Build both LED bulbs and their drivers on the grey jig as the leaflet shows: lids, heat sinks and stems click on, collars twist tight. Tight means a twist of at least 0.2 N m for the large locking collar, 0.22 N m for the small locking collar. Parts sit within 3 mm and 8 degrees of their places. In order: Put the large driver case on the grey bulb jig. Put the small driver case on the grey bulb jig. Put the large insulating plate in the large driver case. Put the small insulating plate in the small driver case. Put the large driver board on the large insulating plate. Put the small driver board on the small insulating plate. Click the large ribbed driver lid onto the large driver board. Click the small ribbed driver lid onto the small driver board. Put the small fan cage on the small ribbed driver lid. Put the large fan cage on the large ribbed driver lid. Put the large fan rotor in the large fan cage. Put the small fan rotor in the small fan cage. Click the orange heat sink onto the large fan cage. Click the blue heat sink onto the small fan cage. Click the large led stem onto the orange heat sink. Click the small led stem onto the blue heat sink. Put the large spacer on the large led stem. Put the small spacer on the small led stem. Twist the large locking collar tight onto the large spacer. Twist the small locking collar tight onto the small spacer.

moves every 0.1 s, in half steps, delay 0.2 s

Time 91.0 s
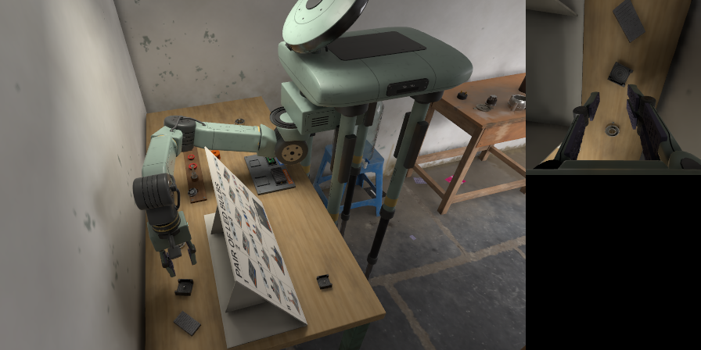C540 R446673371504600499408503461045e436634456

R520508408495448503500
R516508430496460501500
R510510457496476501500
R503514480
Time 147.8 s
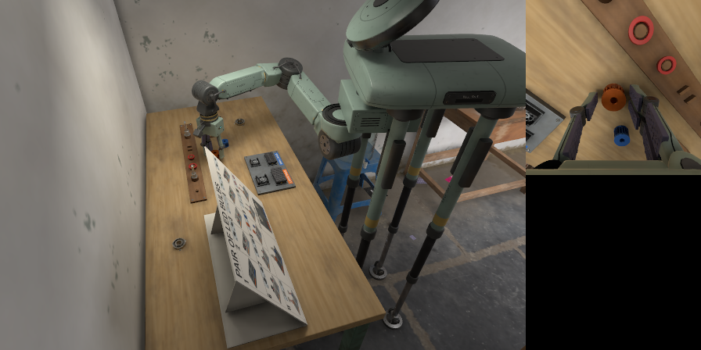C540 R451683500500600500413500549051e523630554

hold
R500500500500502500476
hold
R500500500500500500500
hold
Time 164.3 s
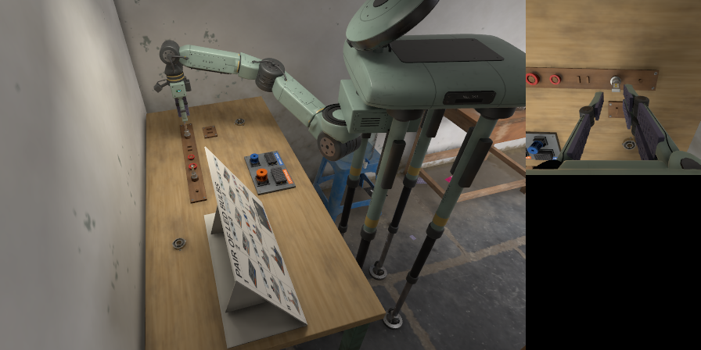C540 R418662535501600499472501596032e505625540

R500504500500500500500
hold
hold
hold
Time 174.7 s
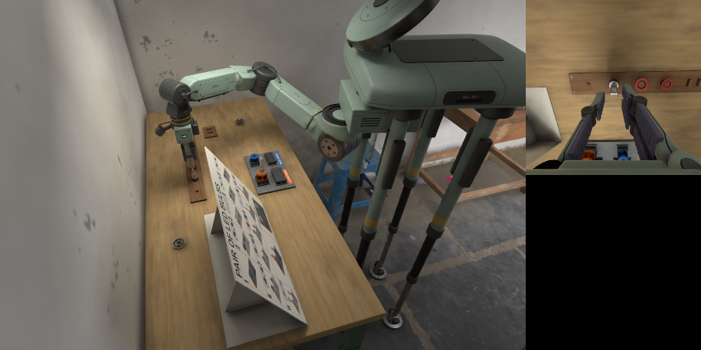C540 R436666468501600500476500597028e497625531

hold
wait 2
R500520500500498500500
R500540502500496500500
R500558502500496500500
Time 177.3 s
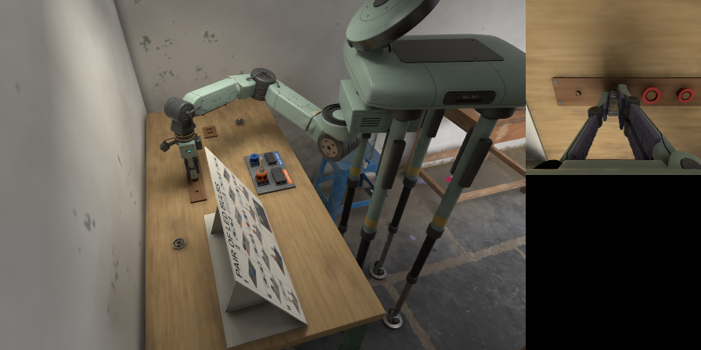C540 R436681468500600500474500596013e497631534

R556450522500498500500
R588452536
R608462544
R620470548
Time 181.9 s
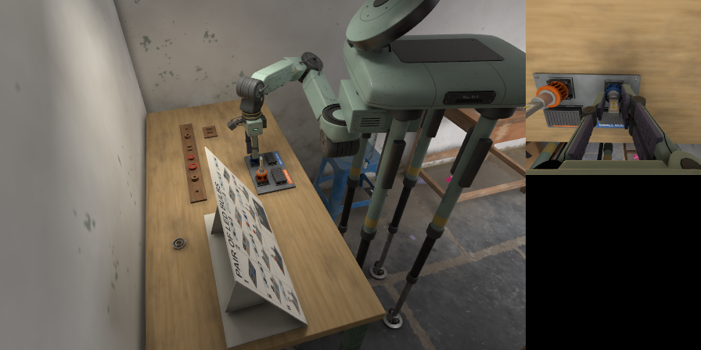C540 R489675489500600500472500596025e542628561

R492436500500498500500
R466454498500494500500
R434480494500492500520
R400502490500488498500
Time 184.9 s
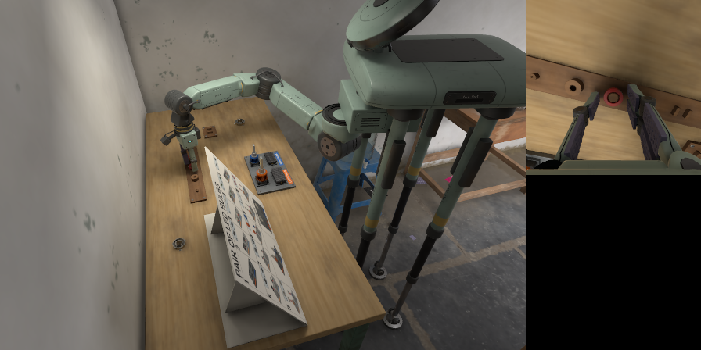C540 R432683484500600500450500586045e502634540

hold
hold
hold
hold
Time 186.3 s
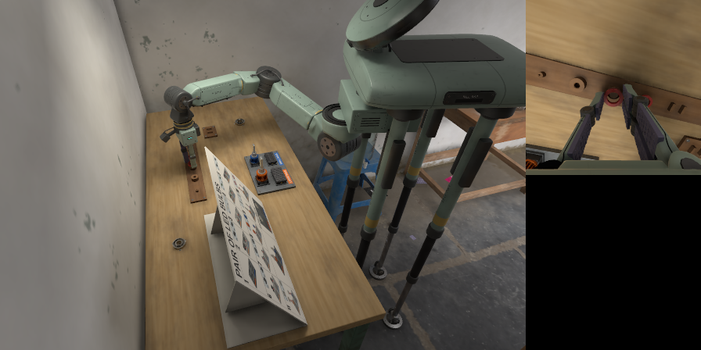C540 R433679484500600500449500586030e502632540

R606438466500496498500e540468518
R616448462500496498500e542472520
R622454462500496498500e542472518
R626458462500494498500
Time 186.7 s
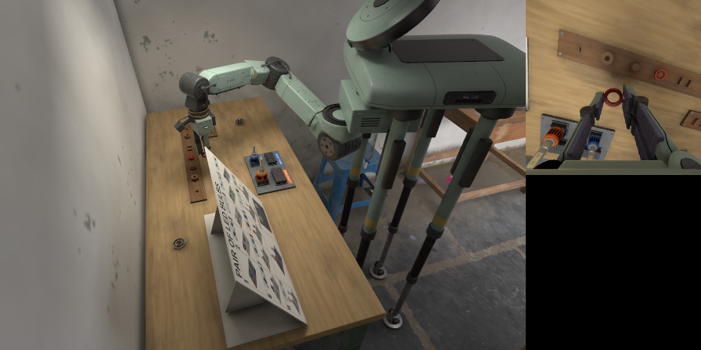C540 R450665478499600500447499585031e509625543

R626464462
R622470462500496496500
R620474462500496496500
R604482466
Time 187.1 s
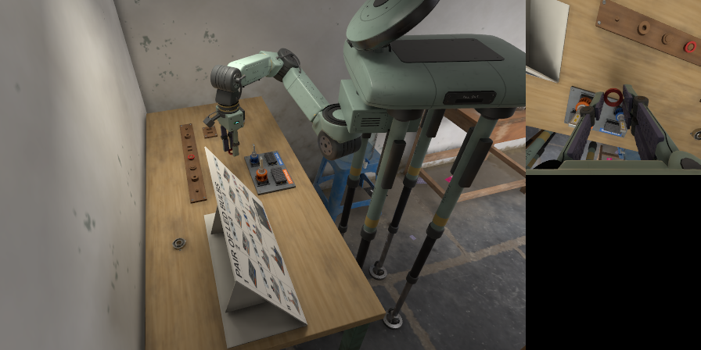C540 R476657470498600500444499583030e518619547

R582490474498496496500
R548504486
R522512494
R506514498
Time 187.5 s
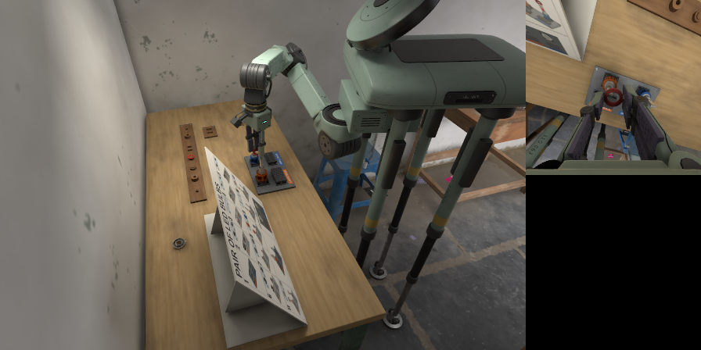C540 R495654464499600500442499581030e523614547

R500508498500500500500
hold
hold
hold
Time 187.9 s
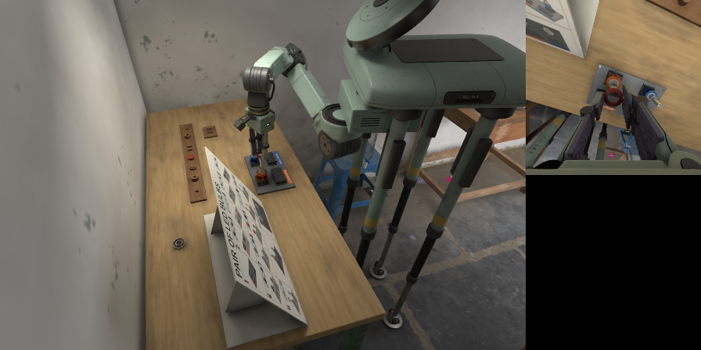C540 R496656464500600500442500581030e524615548

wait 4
R500522500
R500542500
R500562500
R500564500
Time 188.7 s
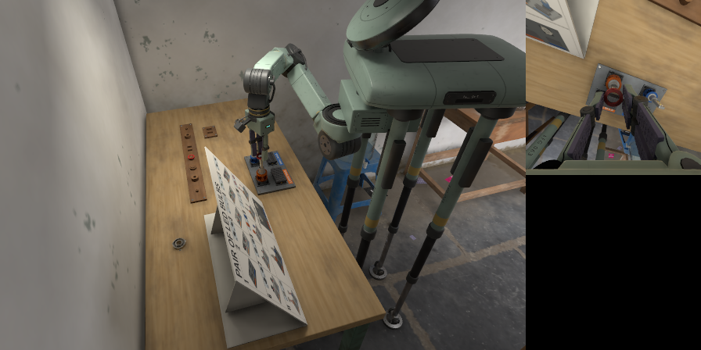C540 R497659464500600500442500581030e523615548

R500552500
R500534500
R500520500
R500514500
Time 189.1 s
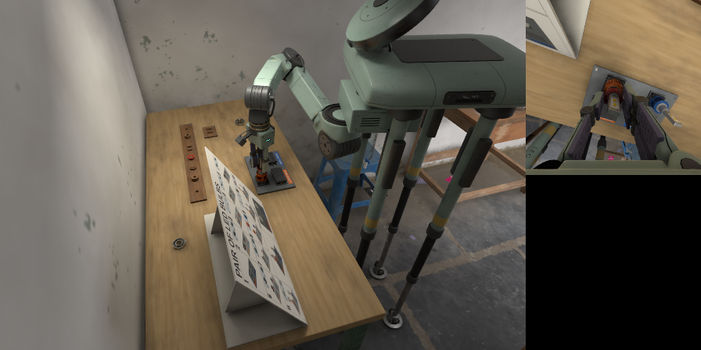C540 R496670464500600500442500581030e522619549

R500508500
R500504500500500500510
hold
hold
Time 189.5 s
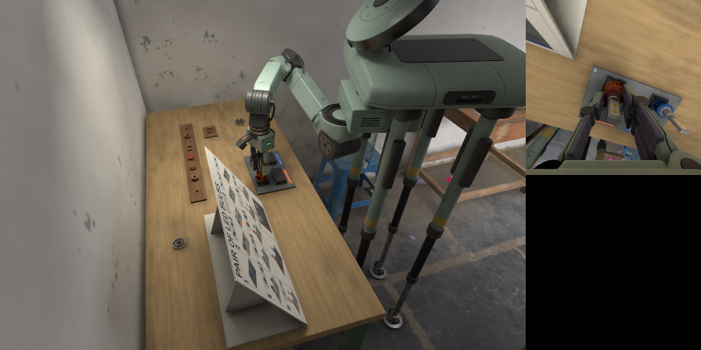C540 R496673464500600500442500581030e522621550

hold
hold
hold
hold
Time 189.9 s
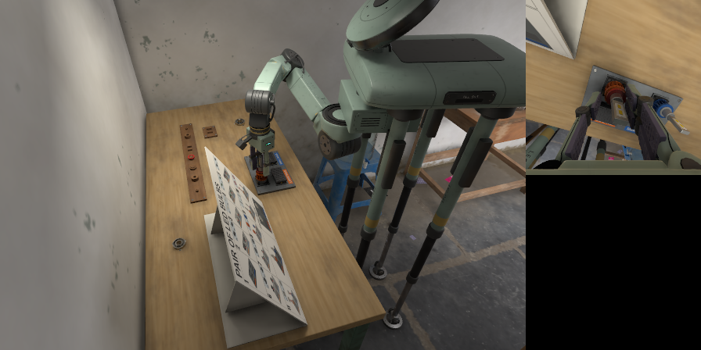C540 R496673464500600500442500581040e522621550

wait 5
R500482500
R500462500
R500436500
R498422502
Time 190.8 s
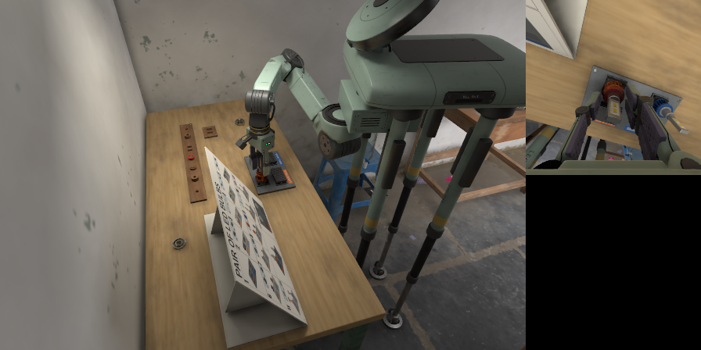C540 R496672464500600500442500581040e522620550

R482432510
R460456520500498500500
R428476536500494500500
R404492548500492500500
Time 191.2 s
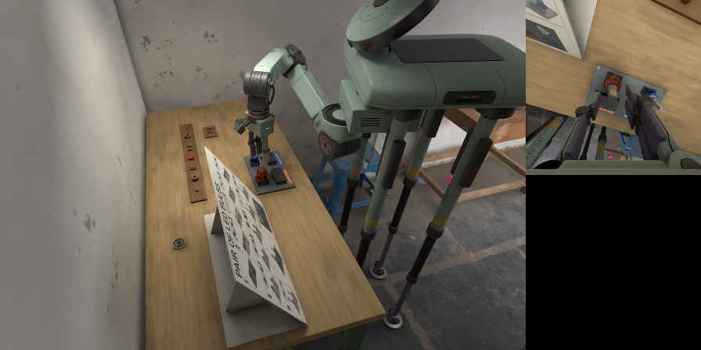C540 R495658464500600500442500581040e524616548

R388504556500492500500
R384510558502492500500
R382516560502492502500
R382520560502492502500
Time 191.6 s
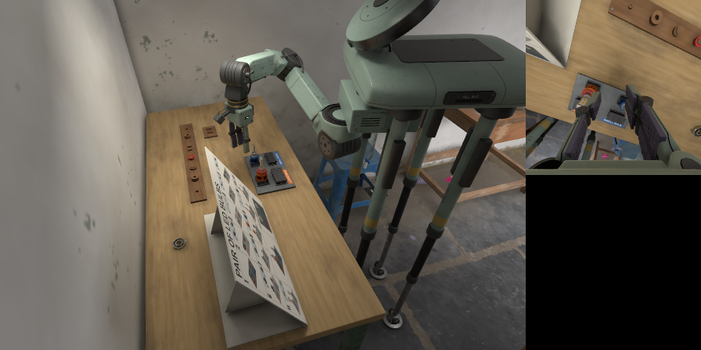C540 R477655473501600499438501579040e520620549

R382526560500492502500
R386530556500492502500e472504482
R388538556502492502500e472500478
R394542554502492504500
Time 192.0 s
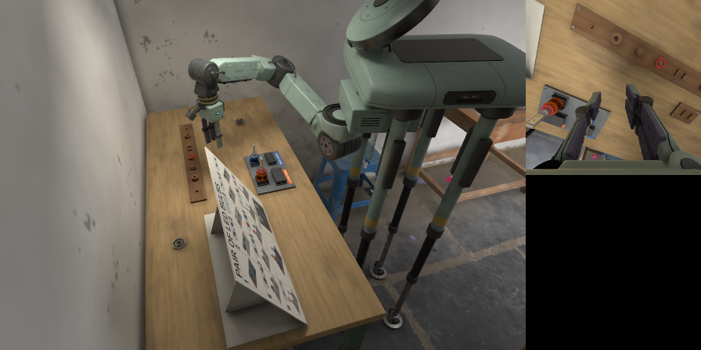C540 R456658484501600500434501575040e513626547

R412552544502492504500
R438554530
R466546516
R488532504500498502500
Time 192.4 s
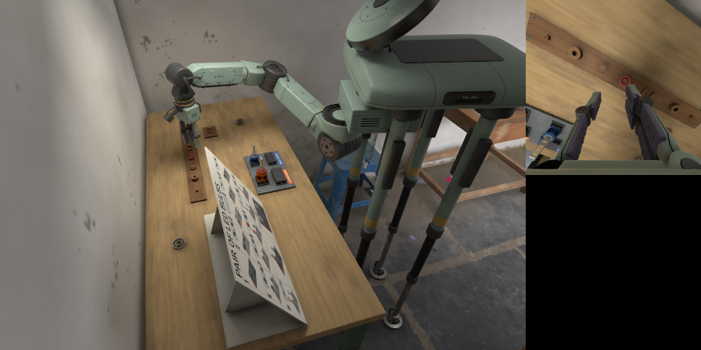C540 R432667496501600499430501571040e506629542

R498518500
R500510500
hold
hold
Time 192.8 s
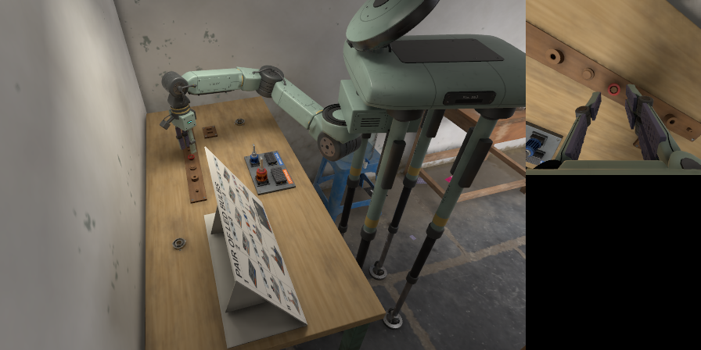C540 R428674498501600500429501570040e504633542

hold
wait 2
R500514500
R500528500
R500536500
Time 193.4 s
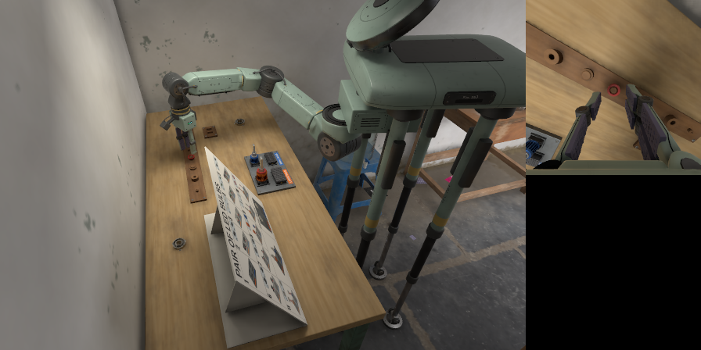C540 R428675498500600500429500570040e504633543

R500532500
R500524500
R500514500
R500508500
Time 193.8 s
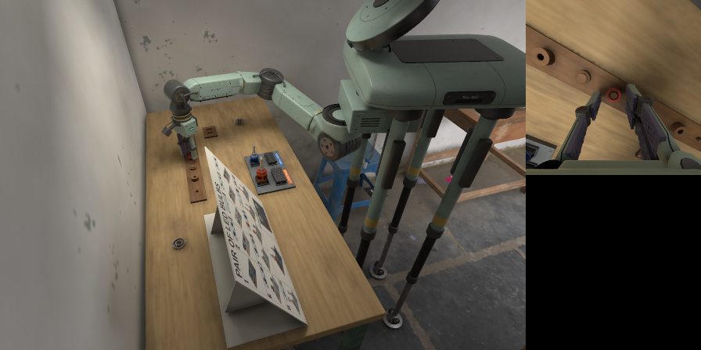C540 R428682498500600500429500570040e504636544

hold
hold
R500500500500500500480
hold
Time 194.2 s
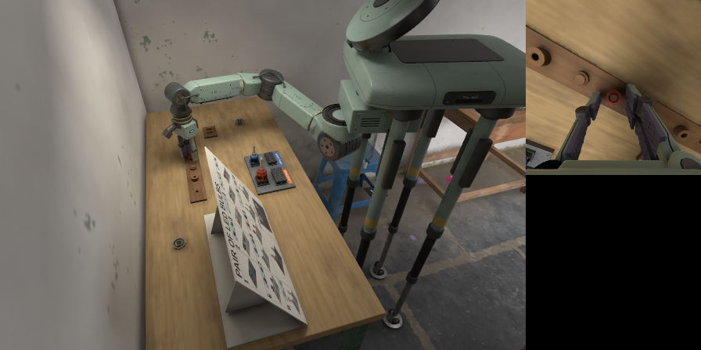C540 R428683498500600500429500570040e505637544

hold
hold
hold
hold
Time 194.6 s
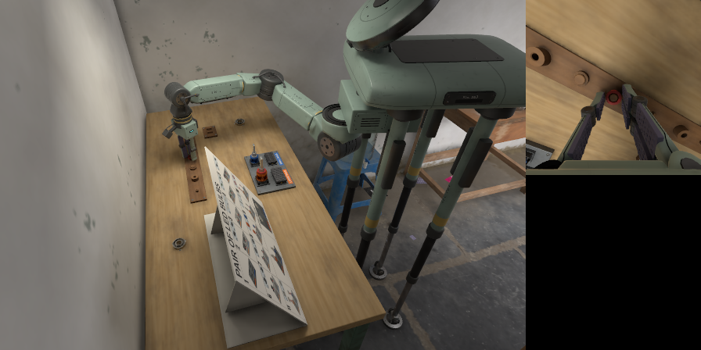C540 R428683498500600500429500570025e505637544

hold
R500500500500500500494
hold
hold
hold
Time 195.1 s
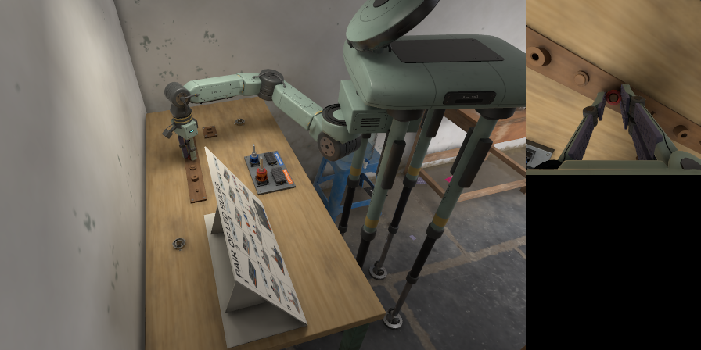C540 R428683498500600500429500570024e505637544

hold
R500484500
R504468500
R524450496
R548442492500498500500
R580438488500496500500
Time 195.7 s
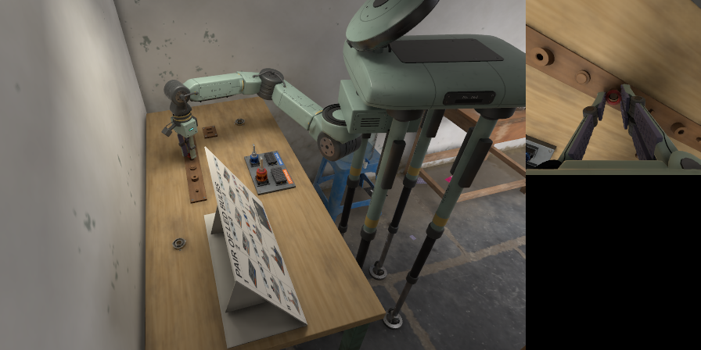C540 R428680498500600500429500570024e505635544

R602446486500496500500
R616454484500494498500
R620460482500494498500
R620466482
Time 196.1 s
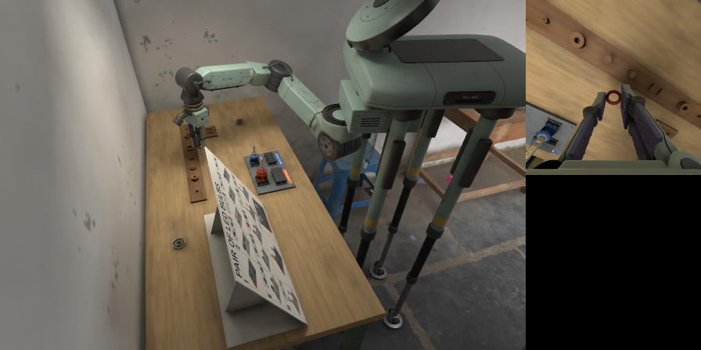C540 R443669496499600500427499569024e514629548

R620472482498496496500
R618476482498494496500
R610480484
R594488486500496498500
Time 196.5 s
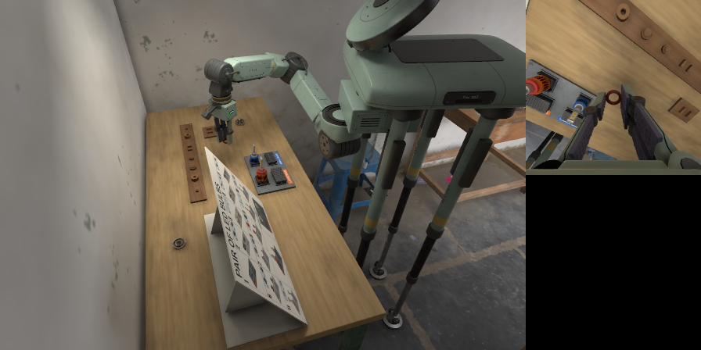C540 R468661492499600500425499566024e528625555

R572496490
R542508494
R518514498
R502514500
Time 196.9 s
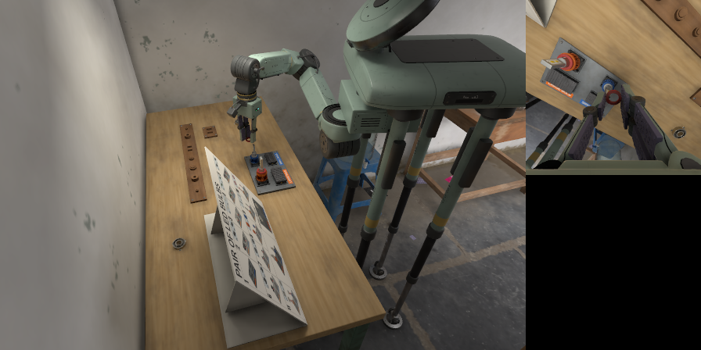C540 R487658489499600500423499564024e539624558

R498508500
hold
hold
hold
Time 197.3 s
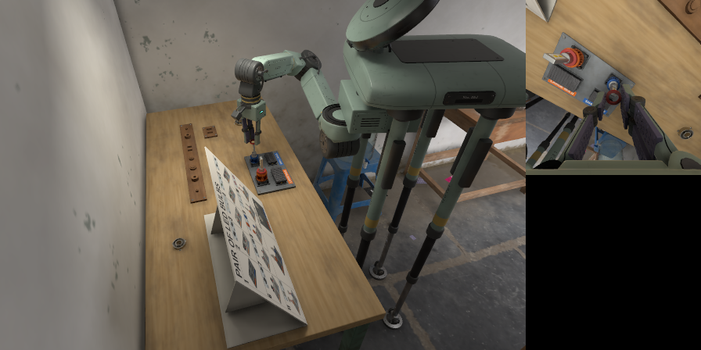C540 R489661489500600500423500564024e540626559

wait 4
R502520500
R502538500
R500552500
R500552500
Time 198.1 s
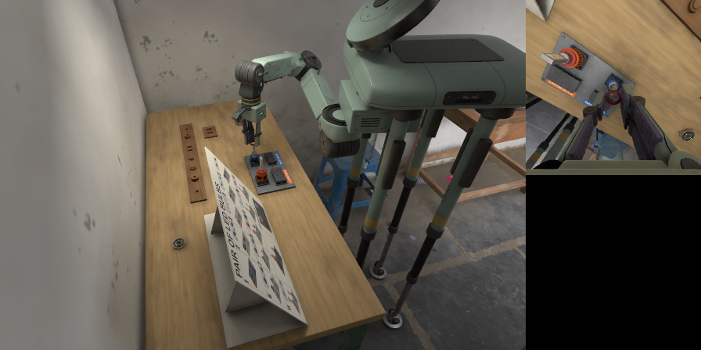C540 R489663489500600500423500564024e540626559

R500542500
R500528500
R500516500
R500512500
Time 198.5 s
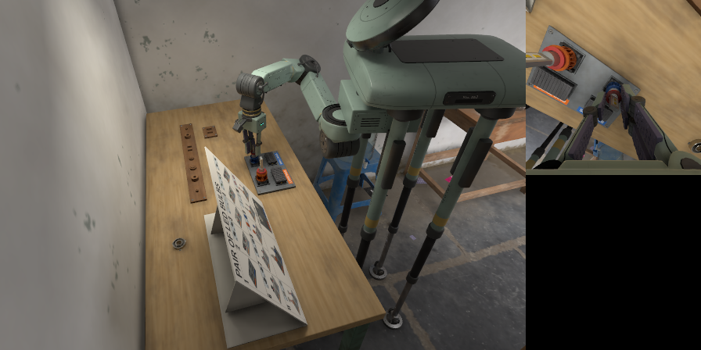C540 R489673489500600500423500564024e540631561

hold
R500504500500500500510
hold
hold
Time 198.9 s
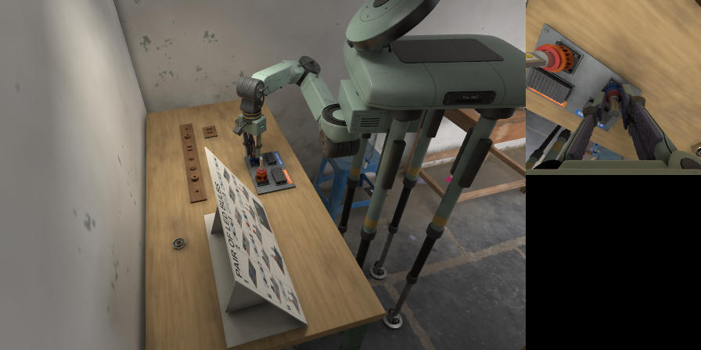C540 R489675489500600500423500564024e540632562

hold
hold
hold
R500480500
R500458500
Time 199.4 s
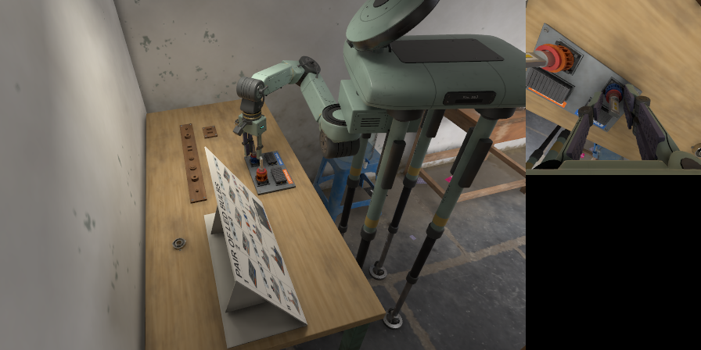C540 R489675489500600500423500564034e540632562

R500438500
R498434506
R492454532500496500500e518486500
R484482564500492500524e546494508
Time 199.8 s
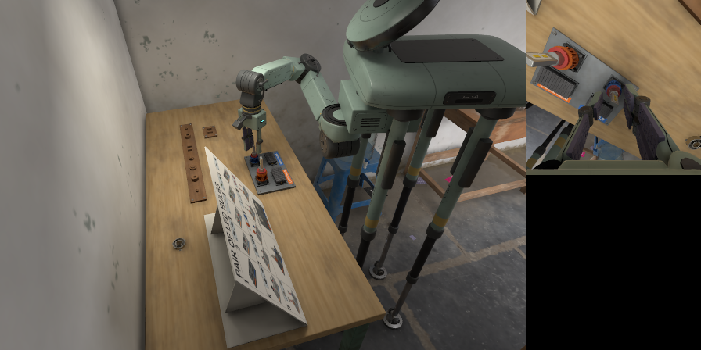C540 R489669489500600500423500564034e540629561

R476502598500490500500e572494512
R472508620500488500500e574496510
R470510628500486500500e568496506
R468514630502484500500e550510508
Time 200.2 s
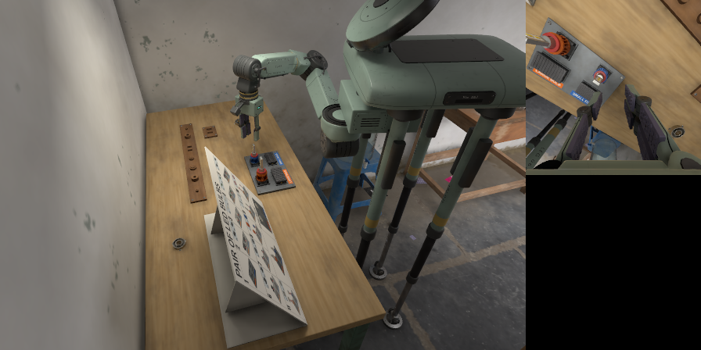C540 R487662498500600500421500561037e549627561

R468518630502484500500e538502502
R468520632502484500500e528502502
R468522632502486502500e514516506
R468526628502486502500e500524508
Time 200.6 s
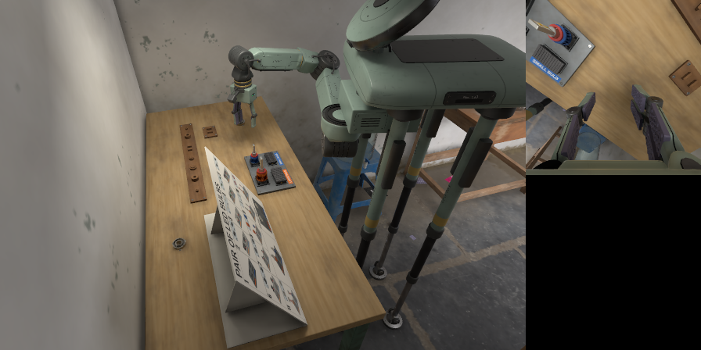C540 R480664528500600499414501551058e560627563

R470534622502486500500e498504502
R474536606502488500500e494500500
R482534574504490502500e494508502
R488534542502494502500
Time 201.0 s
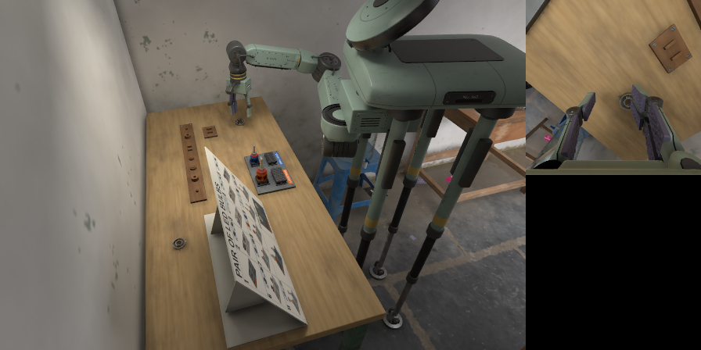C540 R474670554501600499409501542058e561630564

R492526518
R496518506
R498510498
R500506498
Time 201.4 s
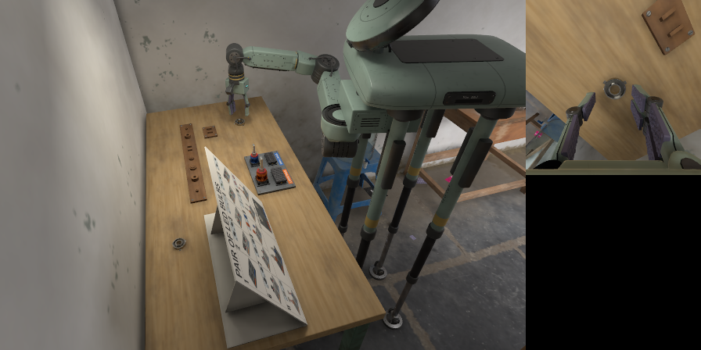C540 R471676565500600499408501538058e560632564

hold
R500502500
hold
hold
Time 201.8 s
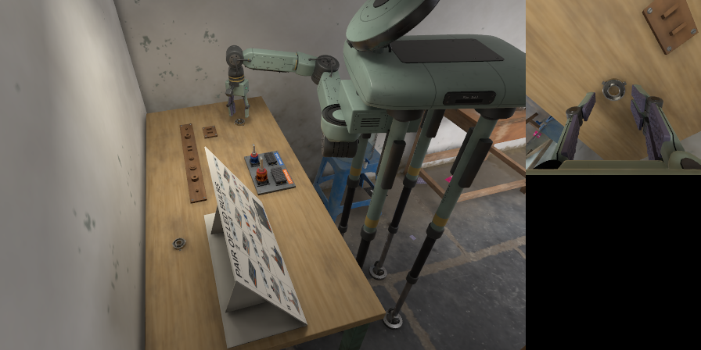C540 R471678565500600500408500538058e560633565

R500514500
R498528500
R498534500
R500532500
R500524500
